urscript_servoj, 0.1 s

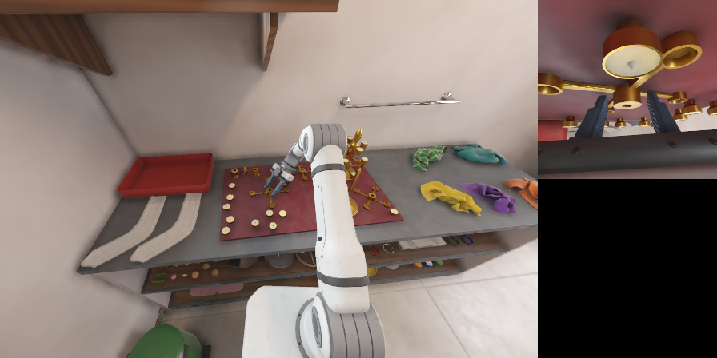R joints -3 54 81 37 77 37, 596 160 34, -44 56 -71, -79 -61 0, 48. Torso joints 457. Base. Camera 5 152 691, 71 2 -70, 3 -100 0
servoj([-0.0566, 0.9491, 1.4129, 0.6378, 1.3496, 0.6394])
rq_move(143)
set_torso([0.457])
set_base([0.000, 0.000, 0.0000])

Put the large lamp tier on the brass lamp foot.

servoj([-0.0566, 0.9503, 1.4115, 0.6378, 1.3500, 0.6397])
rq_move(236)
set_base([0.000, 0.000, 0.0001])
